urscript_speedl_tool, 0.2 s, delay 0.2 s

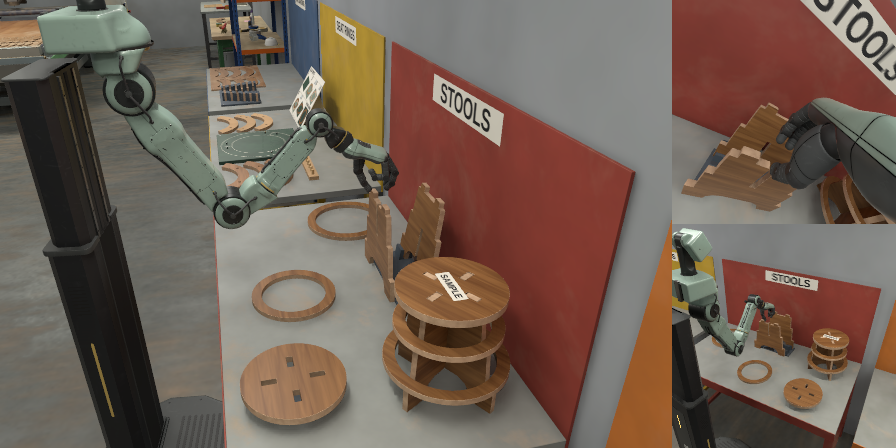R 106 660 1501, 18 98 3, 98 -19 2, 34, tips 19 30 148, 31 83 150, 8 83 150, -13 49 80. Base. Camera 976, -1 46 89, 100 2 0

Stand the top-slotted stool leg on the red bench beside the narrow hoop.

speedl(in_tool([0.021, 0.004, 0.012, 0.06, -0.07, -0.33]), a=5)
rq_move(179)
set_thumb([0.000, 0.000, 0.000])
set_index([0.000, 0.000, 0.000])
set_middle([0.000, 0.000, 0.000])
set_ring([0.000, 0.000, 0.000])
set_base([0.000, 0.000, 0.00])
